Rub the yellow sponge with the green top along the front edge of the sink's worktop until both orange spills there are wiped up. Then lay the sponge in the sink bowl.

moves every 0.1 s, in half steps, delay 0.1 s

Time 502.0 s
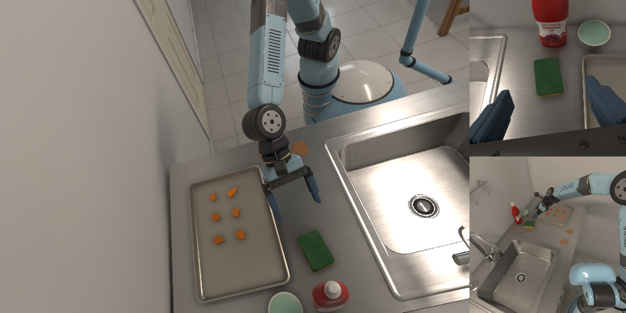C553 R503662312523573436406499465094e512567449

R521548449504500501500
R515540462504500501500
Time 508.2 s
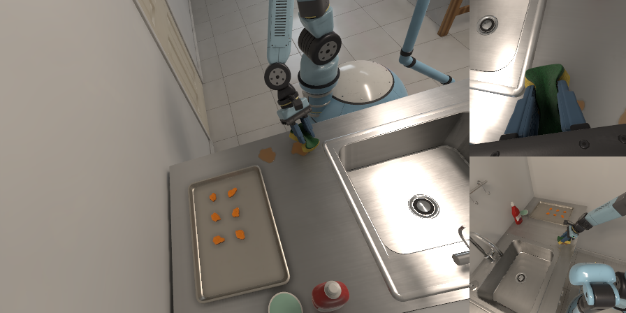C553 R518684385530579447413500450028e526554485

hold
R500522500
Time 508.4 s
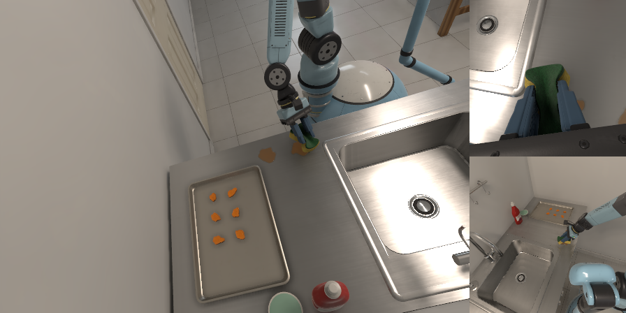C553 R517684385530579447413500450028e526554485

R501546498
R496552499
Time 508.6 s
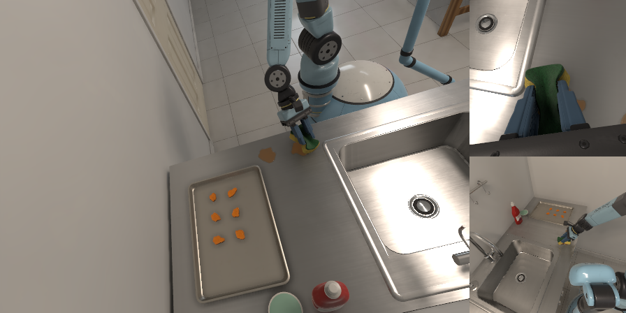C553 R517688385530579447413500450028e524554484

R488542500500500500500
R464526496
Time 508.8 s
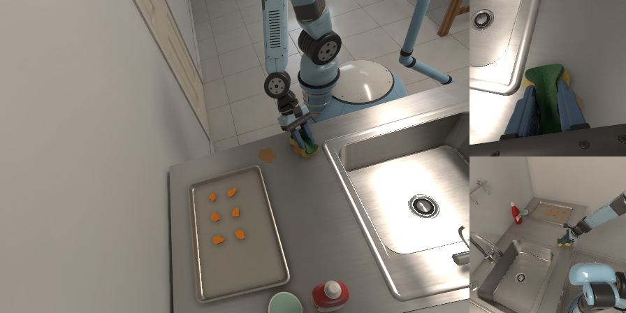C553 R517693385530579447413500450028e516556481

R442512493
R426504492
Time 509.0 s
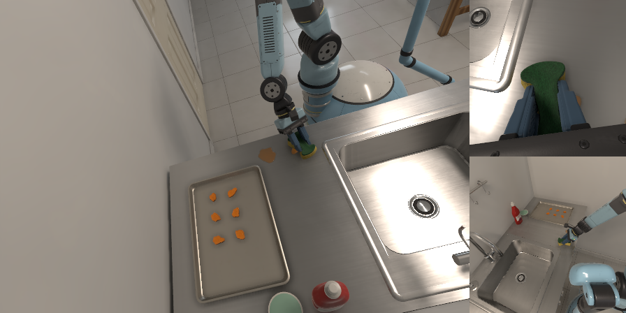C553 R513695385531579447413500450028e510558479

R419502492
R415502492499502502500
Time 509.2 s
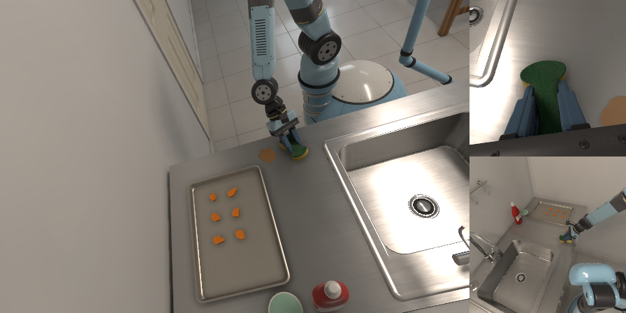C553 R505695384531579447413500450028e507559479

R415502492
R416502493
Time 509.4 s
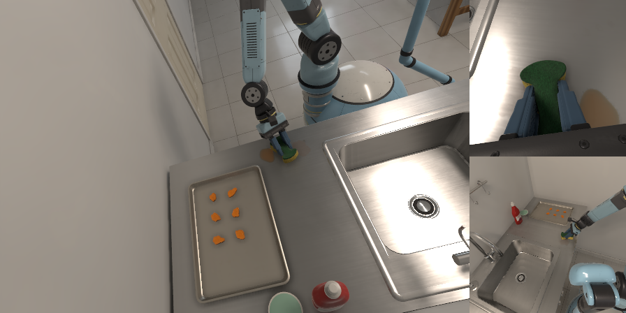C553 R496695383531578446413500450028e503561478

R418502497
R421502503
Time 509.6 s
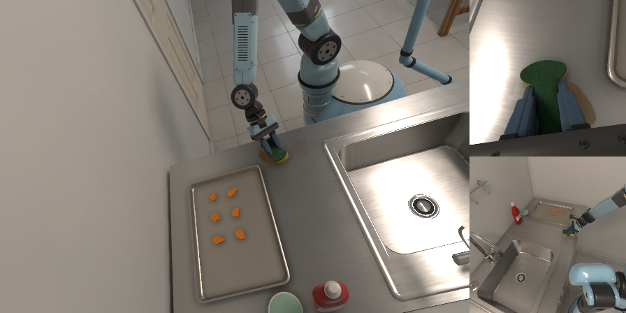C553 R488695382531578446413500450028e499562478

R428502508
R444502509
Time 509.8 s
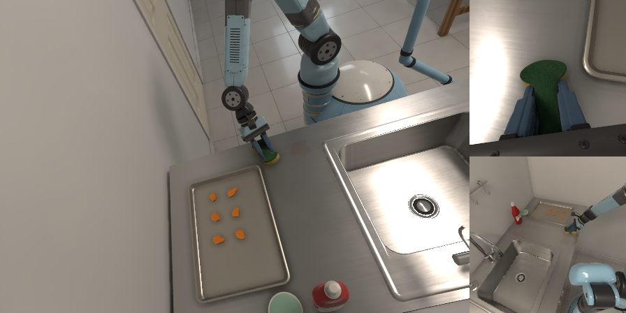C553 R480695383531578446413500450028e496564478

R463502509
R496500507
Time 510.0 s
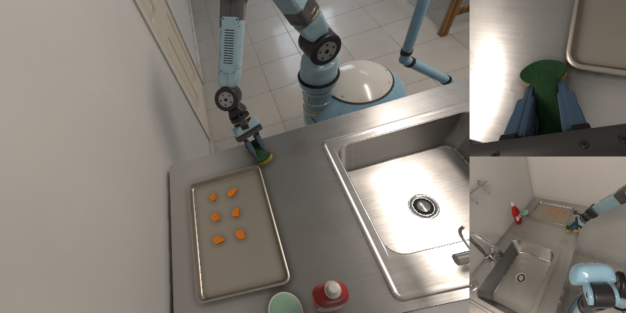C553 R475695384531578446413500450028e494565478

R526500505
R555502503
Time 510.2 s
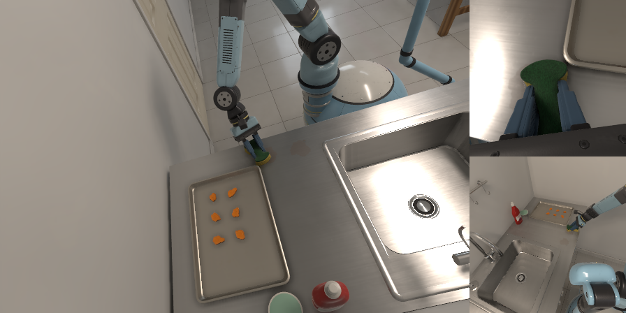C553 R475695384530578446413500451028e494565478

R576502504e523488505
R586502504
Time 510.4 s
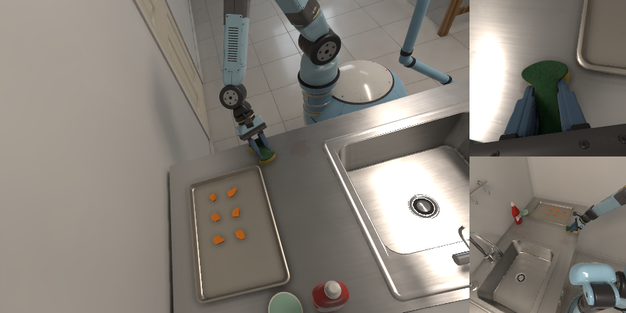C553 R482695384530579446413499451028e496563479

R586502504
R586502504
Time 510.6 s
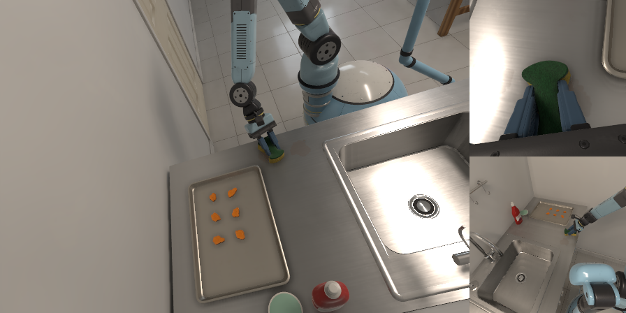C553 R490695385529579446413499451028e499562480

R588502505503498499500
R588500505
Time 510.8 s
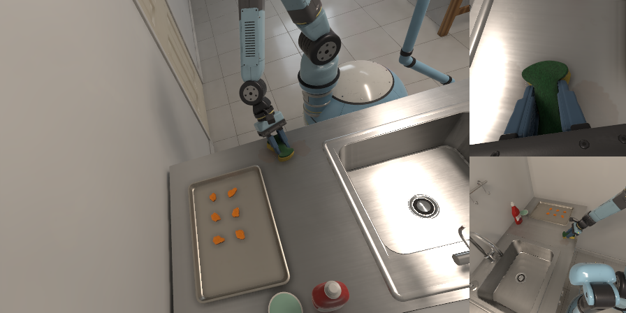C553 R498695385530579446413499451028e503560480

R586500504
R582502503
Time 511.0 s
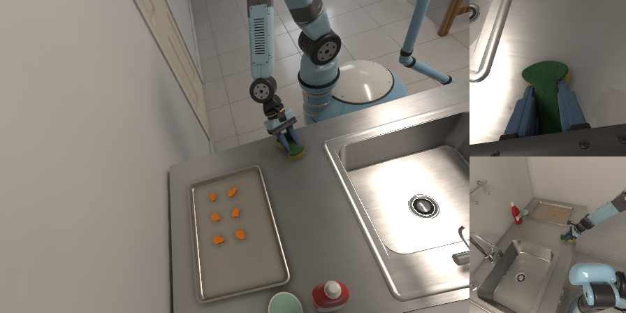C553 R507695386530579446413499451028e507559480

R574498503
R560482499
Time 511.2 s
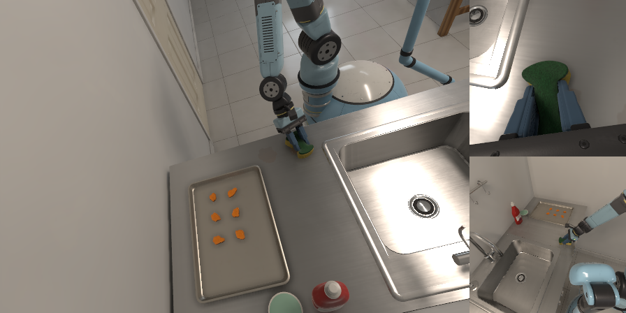C553 R515695386530579446413499451028e510558480

R546464492
R540448479
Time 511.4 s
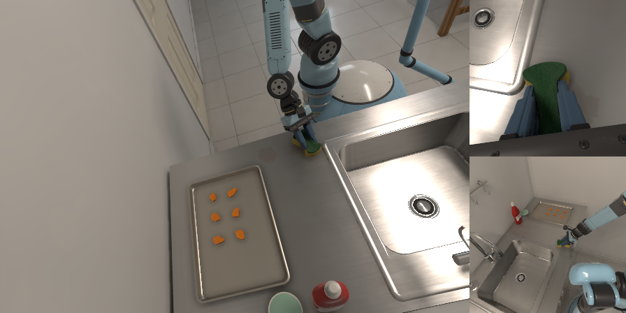C553 R521693386530579447413500451028e514557481

R542444468500498500500
R557458454500494500500
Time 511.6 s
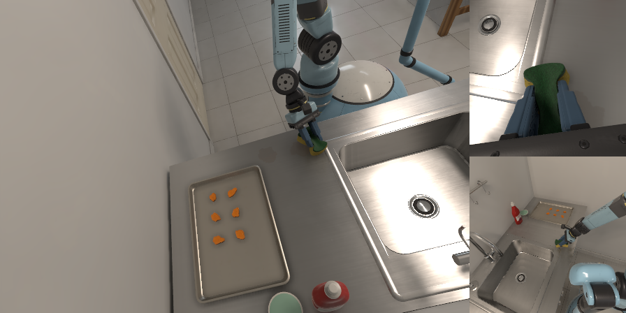C553 R525687383530579447413500450028e522555482

R571476439498492499500
R583488432498492499500
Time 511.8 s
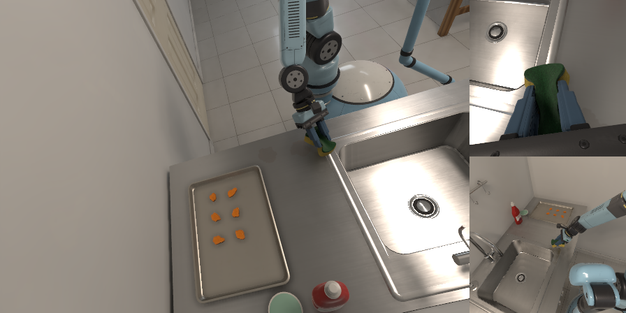C553 R531684377531579448415500448028e526554482

R585492432498492499500
R585494432497492498500
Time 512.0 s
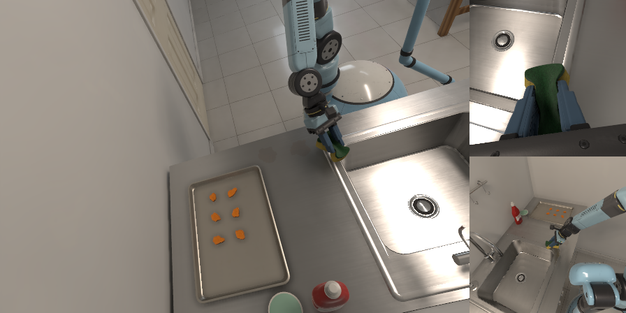C553 R540683370533579449416500446028e524555478

R584496431497492498500
R585496432498492499500
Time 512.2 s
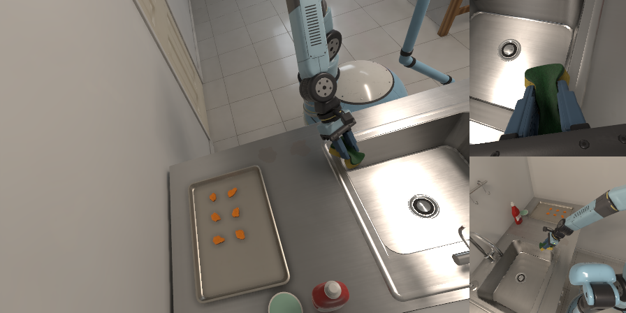C553 R549683363535578449418500443028e521557472

R585496432498492499500
R580496436498492499500
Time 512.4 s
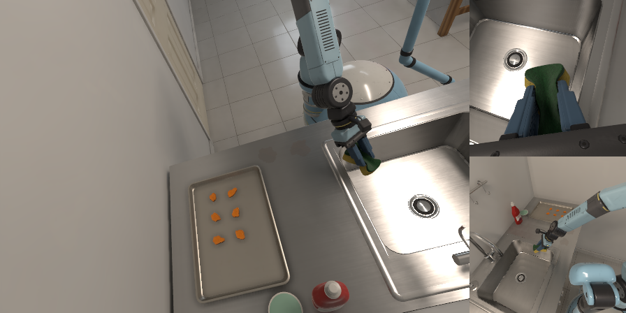C553 R558683355537578450420500441028e521559465

R572496442498492499500
R561496451498494499500
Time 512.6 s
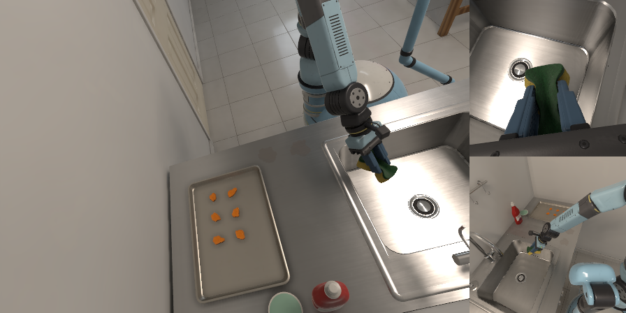C553 R567683348539578451421500438028e523561458

R546496463498496499500
R526496479
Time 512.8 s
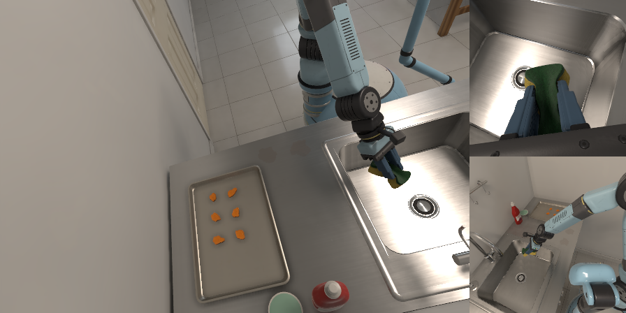C553 R573683343540577451423500437028e525562452

hold
hold
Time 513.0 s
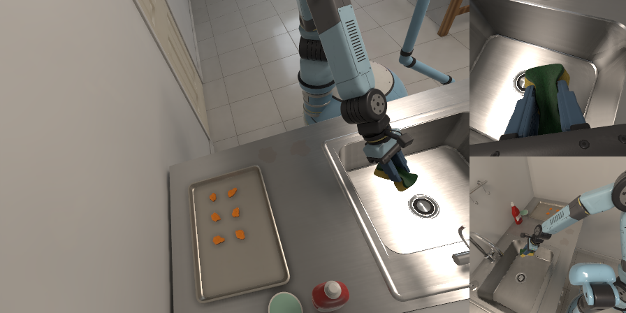C553 R575682341541577451423500436028e526563450

hold
R518506488500498500500
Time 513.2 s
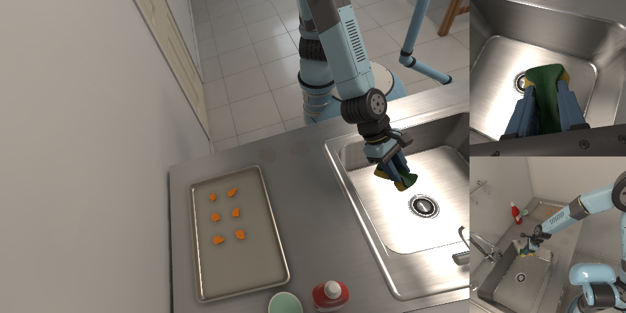C553 R574682341541577451423500436028e526563450

R536514471
R552528457
